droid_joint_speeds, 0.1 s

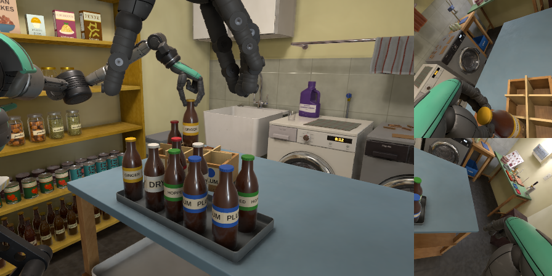R joints 122 83 -81 124 -91 91 -139, 400 -300 356, 0 0 -100, 100 0 0, 96, tips 15 -12 123, 21 106 124, 4 106 125, -13 107 122, -28 104 102. L joints 61 64 -33 98 68 -82 16, 544 355 255, 1 -1 -100, -99 11 -1, 16, tips 16 -27 124, 24 -60 126, 6 -57 126, -10 -43 56, -22 -42 51. Torso joints 303. Base. Camera 359 -559 368, 25 94 -25, 97 -25 1

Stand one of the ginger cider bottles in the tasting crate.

[0.00, 0.00, 0.00, 0.00, 0.00, 0.00, 0.00, 0.00, 0.000, 0.000, 0.000, 0.000, 0.000, 0.000, 0.000, 0.000, 0.000, 0.000, 0.000, 0.000, 0.000, 0.000, 0.000, -0.45, 0.15, -0.02, 0.14, -0.07, 0.43, 0.08, 0.98, 0.000, 0.000, 0.000, 0.000, 0.000, 0.000, 0.000, 0.000, 0.000, 0.000, 0.000, 0.000, 0.000, 0.000, 0.000, 0.000, 0.000, 0.000, 0.00]
